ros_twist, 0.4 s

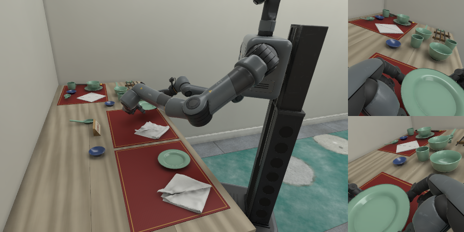R 578 -56 838, 34 65 -68, 85 -53 -9, 28, tips 16 15 124, 26 77 125, 6 44 73, -13 40 65. L 627 42 839, -33 -66 -68, -92 37 9, 34, tips 16 -12 123, 27 -81 125, 6 -44 74, -13 -41 66. Base. Camera 216 1061 1319, 18 -89 -42, -97 -22 5

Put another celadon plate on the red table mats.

right_twist: {linear: {x: -0.001, y: -0.001, z: 0.001}, angular: {x: 0.00, y: 0.00, z: 0.00}}
right_gripper: {position: 0.027}
right_thumb: {thumb_x: 0.000, thumb_y: 0.000, thumb_z: 0.000}
right_index: {index_x: 0.000, index_y: 0.000, index_z: 0.000}
right_middle: {middle_x: 0.000, middle_y: 0.000, middle_z: 0.000}
right_ring: {ring_x: 0.000, ring_y: 0.000, ring_z: 0.000}
left_twist: {linear: {x: 0.000, y: 0.001, z: -0.001}, angular: {x: 0.00, y: 0.00, z: 0.00}}
left_gripper: {position: 0.032}
left_thumb: {thumb_x: 0.000, thumb_y: 0.000, thumb_z: 0.000}
left_index: {index_x: 0.000, index_y: 0.000, index_z: 0.000}
left_middle: {middle_x: 0.000, middle_y: 0.000, middle_z: 0.000}
left_ring: {ring_x: 0.000, ring_y: 0.000, ring_z: 0.000}
cmd_vel: {linear: {x: -0.030, y: 0.000}, angular: {z: -0.004}}
